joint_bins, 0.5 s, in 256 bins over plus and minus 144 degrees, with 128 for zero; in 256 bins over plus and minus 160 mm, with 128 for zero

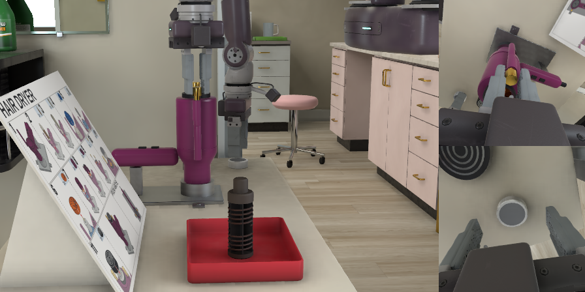R joints 15 53 36 95 4 -4 -3, 356 -267 47, 0 0 -100, -26 -97 0, 92. L joints -21 32 32 81 0 35 122, 463 38 228, 0 0 -100, 98 20 0, 21. Torso joints 817. Base. Camera 499 1253 361, -6 -98 -20, -100 7 0

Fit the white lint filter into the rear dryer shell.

128 132 128 125 127 127 129 168 128 128 128 128 128 128 86 0 128 128 128 128
